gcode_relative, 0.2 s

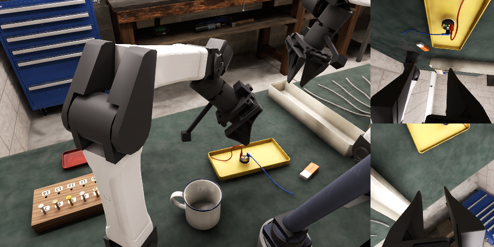R 298 -231 1000, 24 36 -90, 20 89 41, 41. L 238 -34 927, -23 -68 -70, 95 -32 -1, 60. Camera -207 270 1365, 75 -26 -61, -36 -93 -4

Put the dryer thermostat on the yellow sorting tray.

M2
